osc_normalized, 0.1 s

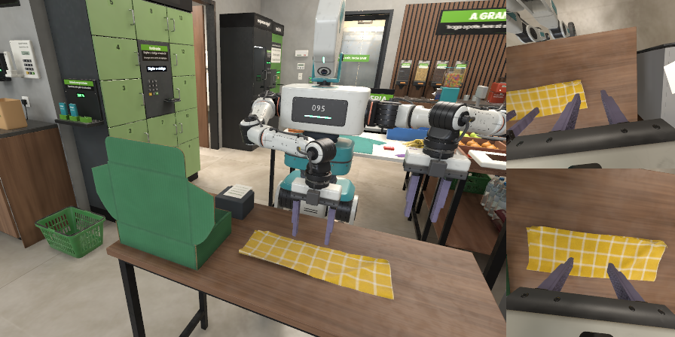R 499 87 88, 0 0 -100, 0 100 0, 83. L 427 352 192, 0 0 -100, -2 100 0, 50. Base. Camera 1186 205 558, -85 -38 -36, -42 91 2

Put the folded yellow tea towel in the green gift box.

[0.021, 0.029, -0.075, 0.000, 0.010, 0.012, -0.30, 0.000, 0.000, 0.000, 0.000, 0.000, 0.000, 0.22, 0.000, 0.000, 0.000]
